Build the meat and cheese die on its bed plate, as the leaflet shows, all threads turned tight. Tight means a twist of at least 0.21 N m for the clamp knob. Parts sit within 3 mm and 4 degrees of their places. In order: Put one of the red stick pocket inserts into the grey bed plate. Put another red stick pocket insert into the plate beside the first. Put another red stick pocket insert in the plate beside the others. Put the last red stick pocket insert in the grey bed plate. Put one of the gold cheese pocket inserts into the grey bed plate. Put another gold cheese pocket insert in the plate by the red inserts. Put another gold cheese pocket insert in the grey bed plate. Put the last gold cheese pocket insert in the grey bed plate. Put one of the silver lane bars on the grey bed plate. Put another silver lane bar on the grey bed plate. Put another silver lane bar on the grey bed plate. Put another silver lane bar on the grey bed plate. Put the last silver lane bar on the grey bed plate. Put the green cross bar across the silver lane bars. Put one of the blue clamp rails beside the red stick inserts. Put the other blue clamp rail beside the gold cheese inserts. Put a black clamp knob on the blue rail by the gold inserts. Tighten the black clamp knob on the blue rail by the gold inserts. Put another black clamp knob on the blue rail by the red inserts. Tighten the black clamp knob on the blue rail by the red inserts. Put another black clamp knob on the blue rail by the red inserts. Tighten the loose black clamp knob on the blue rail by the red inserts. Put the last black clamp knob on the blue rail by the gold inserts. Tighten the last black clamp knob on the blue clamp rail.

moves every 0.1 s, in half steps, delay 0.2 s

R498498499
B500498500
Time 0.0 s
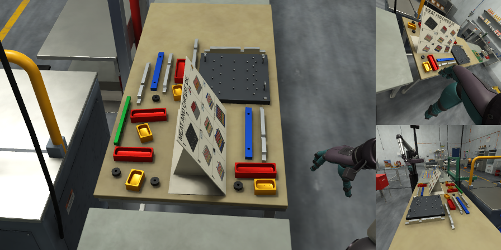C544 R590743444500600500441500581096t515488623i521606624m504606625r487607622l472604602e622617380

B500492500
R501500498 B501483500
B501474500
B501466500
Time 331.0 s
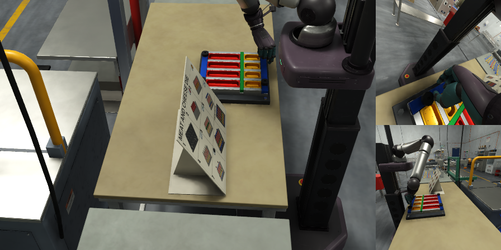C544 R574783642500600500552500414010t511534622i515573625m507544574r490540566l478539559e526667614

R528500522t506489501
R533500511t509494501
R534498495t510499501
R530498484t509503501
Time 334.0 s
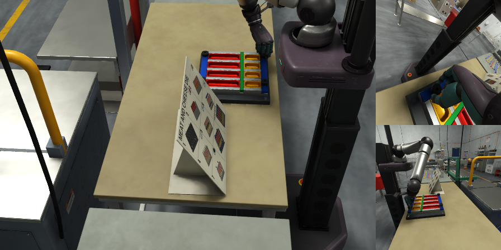C544 R574784650500600500552500415014t515526624i515567625m507544574r490540566l478539559e528670617

R503498497500514500500t505535485i505467485m500500497r500500497
R504498498500532500500m500500497l501500498
R504498498502558501500m500500497r500500497l500500498e538492539
R501498498502580501500i505468486m500500497l500500498
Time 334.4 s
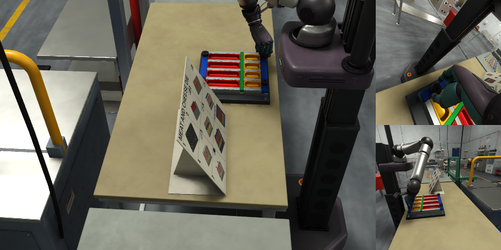C544 R573784650500600500549500413012t514528624i517566625m507544570r490540562l479539556e528670618

R501498498502594501500
R501498498499600502500t507535485m500500497r500501497l500501498
R500498497499602502500
R498498499499602502500m500500497l500501498
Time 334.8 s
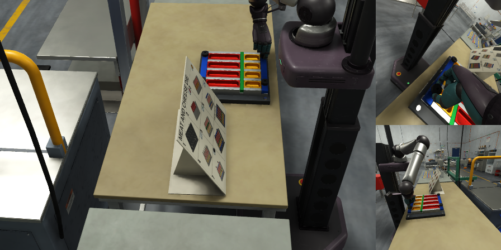C544 R574784650500600501505501400012t513528624i515567625m507544566r490540560l479539554e535669625

R498498499502602501500
R498498499502602501500t511535485m500501498r500501499l500501499
R497498500502586501500
R501500498500480500500
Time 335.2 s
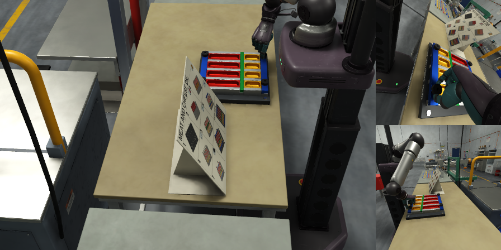C544 R574784650501600500448500415012t509528623i516566625m507544563r490541557l478541552e545667632

Rt516535485r499502499
hold
hold
hold
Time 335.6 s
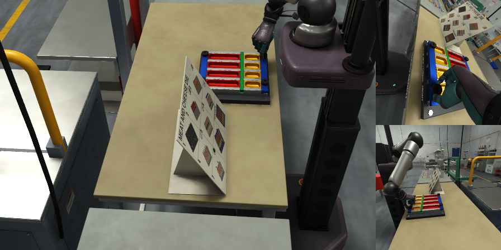C544 R574784650500600500447500415013t512528624i515566625m507545562r490542556l478541551e547667633

R503498497500518500500
R501498498500536500500
R501498498500552500500
R501500498502556501500
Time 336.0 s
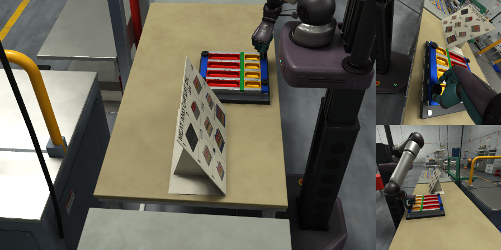C544 R574784650501600500446500416013t512528624i515566625m507545562r490543556l478542551e546667633

R501498498500486500500t515536484i505468486
Rt518536484
hold
hold
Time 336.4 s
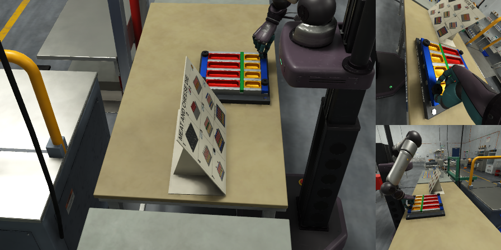C544 R574784650500600500436500424012t509529623i517567625m507545562r490543556l478542551e549665634

hold
Rt508521494i501481494
Rt501502500i500498500
Rt500498500i500502500
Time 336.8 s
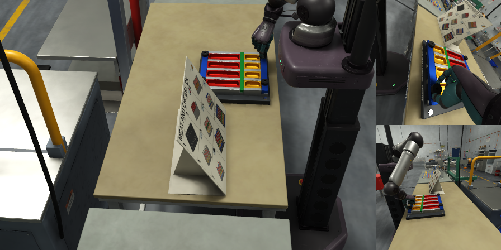C544 R574784650501600500442500418013t512528624i517567625m507545562r490543556l478542551e547666633

Rt501497500i501504500
Rt502492500i500506500m500499502r500499502l500500501
Rt503492500i499507500m500499507r500498504
Rt502495500i498502500m500499509r500499503l501498505
Rt502500500m500499507r500499506l501499503
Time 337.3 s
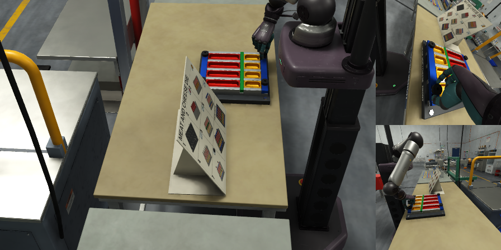C544 R574784650501600500442500419022t513522624i517572625m507544563r490542557l478542552e547666633

R500488497m499500505l501497504
R500468497r500499505l501498503
R498436493t500489500i500512500m500500502
R496406483t500488500r500500502l500500502
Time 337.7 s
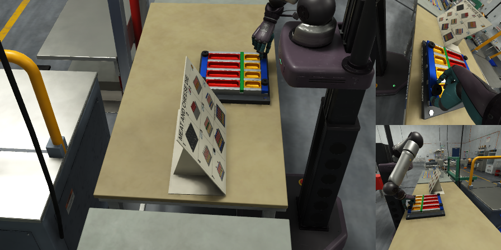C544 R574783650501600500442500419023t515520624i515573625m506543572r490541563l479539556e547666633

R489384467m500500501
R484378449502500501500l500501501
R477380435
R477386429
